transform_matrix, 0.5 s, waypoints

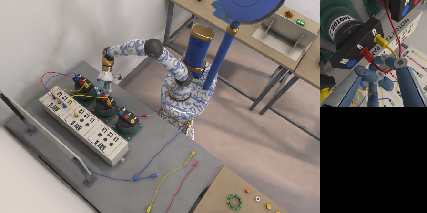R 355 -398 192, 71 17 -68, 66 16 73, 16, tips 0 28 100, 10 3 142, -9 3 142. Base. Camera 963 143 1488, -47 -13 -87, -41 91 8
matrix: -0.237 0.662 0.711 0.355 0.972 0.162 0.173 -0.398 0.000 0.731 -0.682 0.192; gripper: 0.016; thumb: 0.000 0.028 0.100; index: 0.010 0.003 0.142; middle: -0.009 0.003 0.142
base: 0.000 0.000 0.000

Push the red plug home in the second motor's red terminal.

matrix: -0.236 0.665 0.709 0.357 0.972 0.161 0.172 -0.398 0.000 0.729 -0.684 0.177; gripper: 0.004; index: -0.004 -0.001 0.133; middle: 0.004 -0.002 0.133
